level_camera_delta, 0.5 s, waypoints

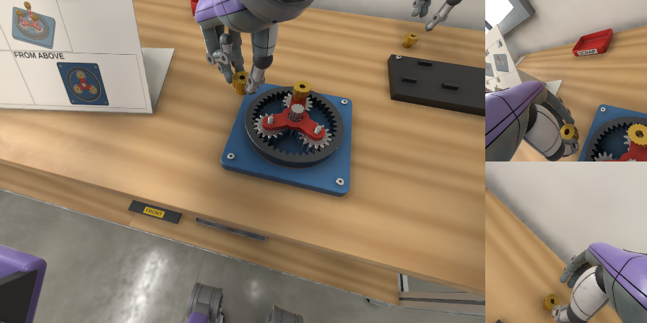R 372 240 480, -1 100 0, 3 0 100, 36, tips 15 21 124, 24 72 125, 7 72 126, -10 40 66. L -1 204 252, 0 100 0, 60 0 -80, 20, tips 16 -28 124, 24 -63 125, 6 -63 125, -10 -43 56. Base. Head 15 60. Camera 303, 0 86 50, 100 0 0

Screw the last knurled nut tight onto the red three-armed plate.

R500501500500500500501t501499500i500500500m500500500r500500500 L540510470500450500485t500488497i499505498m500506498r500500500 B500500500
